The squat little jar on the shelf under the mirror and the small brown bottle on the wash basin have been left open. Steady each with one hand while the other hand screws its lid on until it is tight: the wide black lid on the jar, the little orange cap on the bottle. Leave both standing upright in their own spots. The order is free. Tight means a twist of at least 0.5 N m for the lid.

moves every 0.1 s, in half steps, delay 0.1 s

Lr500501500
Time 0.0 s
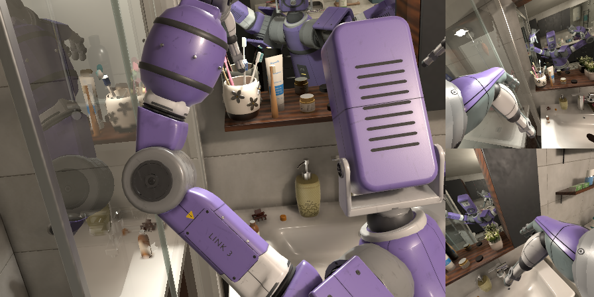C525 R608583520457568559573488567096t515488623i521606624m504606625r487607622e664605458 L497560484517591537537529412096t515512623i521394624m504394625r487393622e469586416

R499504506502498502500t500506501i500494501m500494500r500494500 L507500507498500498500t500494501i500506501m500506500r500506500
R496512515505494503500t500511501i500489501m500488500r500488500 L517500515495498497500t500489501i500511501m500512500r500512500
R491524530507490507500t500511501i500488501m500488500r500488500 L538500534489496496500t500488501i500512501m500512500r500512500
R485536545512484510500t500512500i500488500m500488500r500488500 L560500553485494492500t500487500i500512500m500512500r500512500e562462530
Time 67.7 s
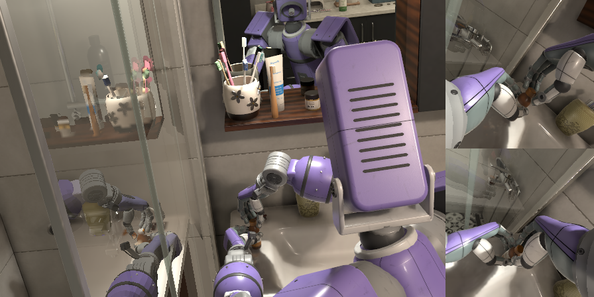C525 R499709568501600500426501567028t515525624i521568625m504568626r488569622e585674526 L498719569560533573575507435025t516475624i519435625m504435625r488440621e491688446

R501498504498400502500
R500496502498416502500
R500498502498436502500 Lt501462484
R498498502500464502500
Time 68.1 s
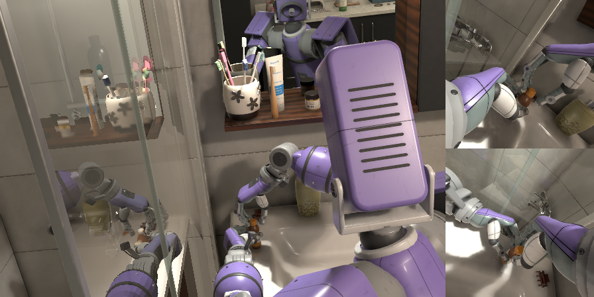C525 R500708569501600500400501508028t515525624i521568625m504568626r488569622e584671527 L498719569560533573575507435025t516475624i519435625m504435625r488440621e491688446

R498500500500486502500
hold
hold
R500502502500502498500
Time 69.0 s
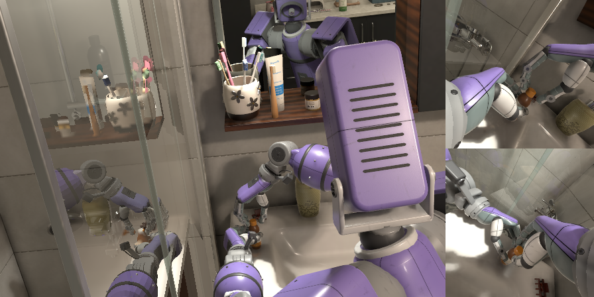C525 R500708569500600500400500498026t515526624i521567625m504567626r488568622e580670527 L498719569560533573575507435025t516475624i519435625m504435625r488440621e491688446

Rt500504500i500496500m500494499r500494500
Rt500504500i500496500m500494499r500494500
Ri500495500m500499500r500494500 Lt500462484
Rt500503500i501500500r500494500
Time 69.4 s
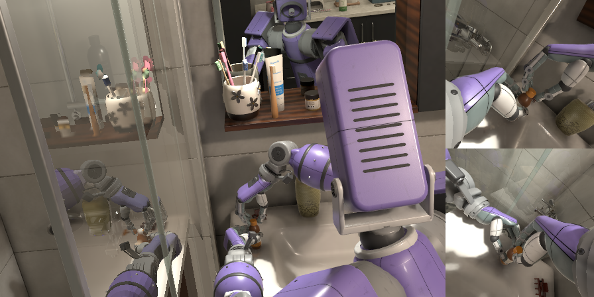C525 R500708569500600500400500498016t515531624i521563625m504561626r488560622e580670527 L498719569560533573575507435025t516475624i519435625m504435625r488440621e491688446

R500500502500504500500t501505499i500496499m501497499r500497500
R500502500500520500500t502519494i500489496m501492497
R500502500500542500500t503526489i499483494m501490496e533506503
R500502500500566500500i499485494m500491496
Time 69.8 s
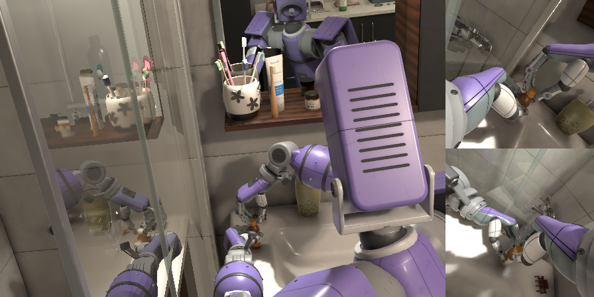C525 R500709570500600500400500508012t515534624i521562625m504560625r488556622e581670527 L498719569560533573575507435025t515475624i519435625m504435625r488440621e491688446

R498500500500584500500t504527488i499483493m500490495
R498500498500592500500t504530486i499481492m500489495
R498500498500592500500t505533483i498479491m501488494
R498500500500578500500
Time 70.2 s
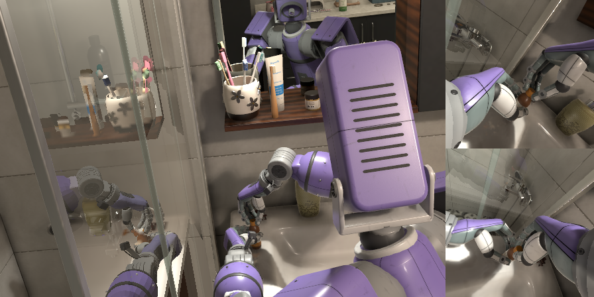C525 R500709569501600500421501562010t515535623i523561625m503560625r488556622e587672527 L498719569560533573575506435025t515475624i519435625m504435625r488440621e491688446

R498500500502558500500
R498498502502534500500t504532484i501478491
R498498500500512500500t502525489i501481493m501490496
Rt501521491i500483494m501492497
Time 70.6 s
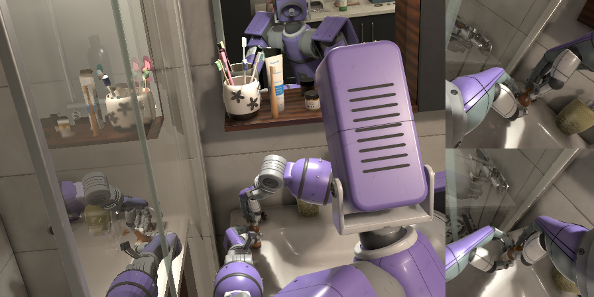C525 R499709569500600500448500585010t517535623i522562625m504560625r488556622e583674526 L498719569560533573575506435025t515475624i519434625m504435625r488440621e491688446

Ri497485494 Lt499462484i501523491
R500500500500504500500
R500500500500524500500
R498500500500540500500
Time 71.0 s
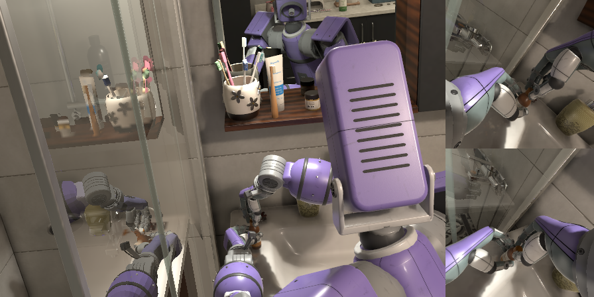C525 R499709569500600500451500587011t516534623i521562625m504560625r488556622e583674526 L498719569560533573575506435025t515475624i520435625m504435625r488440621e491688446

R498498500500532500500
Rt501525490i499484494m500491496
Rt501523490
Rt502523491i500485495 L500502500
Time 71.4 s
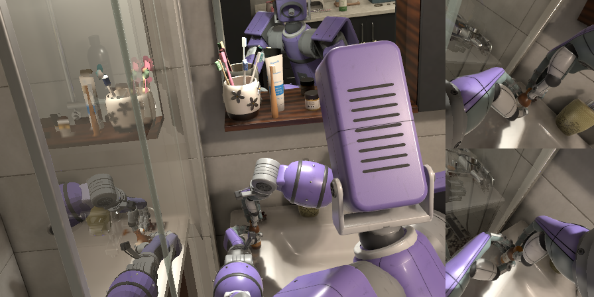C525 R499709569500600500467500594011t515534623i521562625m504560625r488556622e579675525 L498719569560533573575506435025t515475624i521435625m504435625r488440621e491688446

R500500500500504498500
R500500500500524498500
R498500500500540500500
R498498500500532500500
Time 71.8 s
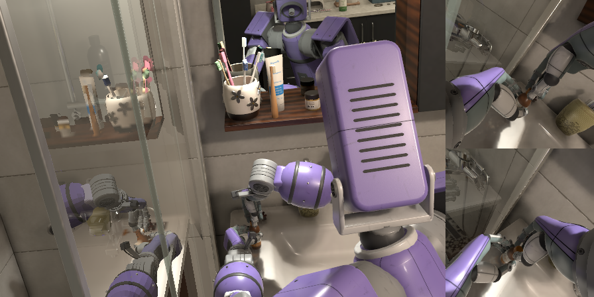C525 R499709569501600500473500596011t515534623i522561625m503560625r488556622e577675525 L498719569560533573575506435025t515475624i521435625m504435625r488440621e491688446

hold
hold
R500500500500516500500e488492500
R498500500500532500500
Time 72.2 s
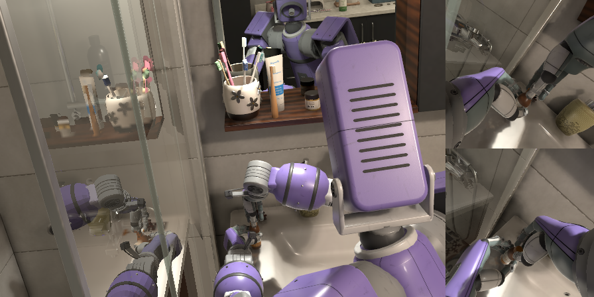C525 R499709569501600500488500599011t515534623i522561625m503560625r488556622e574675524 L498719569560533573575506435025t515475624i521435625m504435625r488440621e491688446

R498500500500538500500
R498500500500536500500
R500500500500522500500
Rt505523491
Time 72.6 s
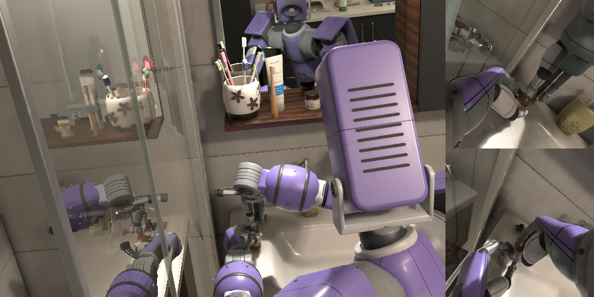C525 R499709569500600500514500599011t513534623i522560625m503560625r488556622e568674523 L498719569560533573575506435025t515475624i521435625m504435625r488439621e491688446

hold
Rt506527488i498485493m501489495
R500500500500502500500t507532485i498481492m501488494
R500500500500514500500t507534483i498481491m501487494
R500500502500528500500
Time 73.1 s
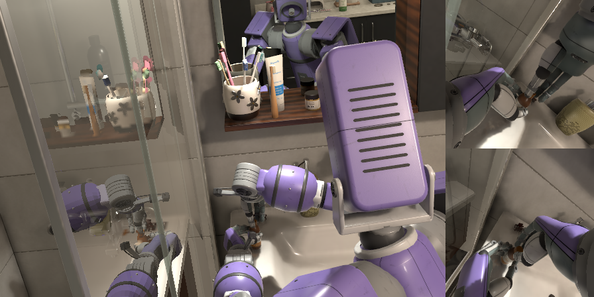C525 R499709569500600500516500599010t514534623i523559625m503560625r488556622e567674522 L498719569560533572575506434025t515475624i521435625m504435625r488439621e491688446

R500500502500534498500t507533484
R498500500500532498500
R500500500500520500500
hold
